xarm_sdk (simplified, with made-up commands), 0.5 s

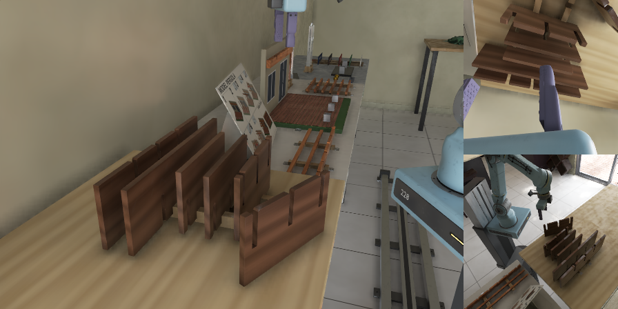R 458 -100 383, 0 0 -100, 0 100 0, 72. Base. Camera 704 669 482, -16 -91 -39, -99 17 0
arm.set_servo_cartesian([458.3, -100.0, 382.6, -179.8, 0.0, 180.0])
arm.set_gripper_position(850)
base.move(0.0, 0.0, 0.0)

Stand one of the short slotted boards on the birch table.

arm.set_servo_cartesian([458.1, -101.3, 382.7, -180.0, 0.0, 179.9])
base.move(2.0, 4.9, 1.5)
